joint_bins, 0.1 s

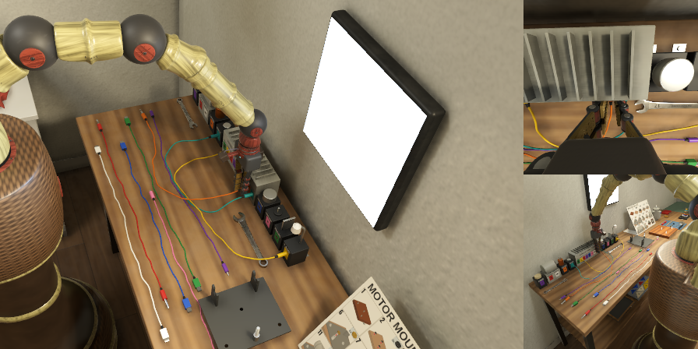R joints 9 58 23 60 0 40 -10, 732 -113 52, -2 0 -100, 2 -100 0, 12. Torso joints 397. Base. Camera 199 -1050 1290, 37 57 -73, 90 -42 12

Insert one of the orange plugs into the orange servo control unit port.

128 127 129 130 129 127 127 53 128 128 128 128
